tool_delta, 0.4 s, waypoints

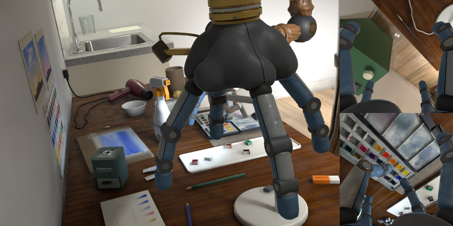R 128 469 1213, 0 100 0, 20 0 -98, 34, tips 0 -27 179, 116 0 177, 0 27 179, -118 0 177. L 69 237 448, 0 100 0, -23 0 97, 195, tips 0 110 179, 110 0 179, 0 -110 179, -110 0 179. Base. Camera 526, -4 34 94, 99 12 0

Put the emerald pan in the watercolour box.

R510511498500500500499t500500500i500500500m500500500r500500500 L500500500 B500500500
